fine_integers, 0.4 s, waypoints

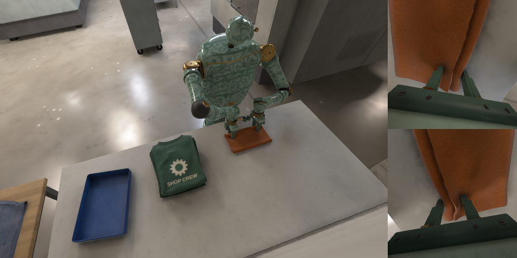R 338 -76 817, 15 0 -99, 99 -2 15, 42. L 338 111 818, 14 0 -99, -99 1 -14, 43. Base. Camera 971 -475 1853, -60 13 -79, 31 95 -7
33769,-7563,81721,21657,21263,1653,4219,33840,11113,81768,-21359,21565,-1510,4274,0,0,0

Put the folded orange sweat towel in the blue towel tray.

34402,-7559,81521,21752,21265,1596,3419,34282,11180,81768,-21410,21583,-1476,3472,7,62,-6
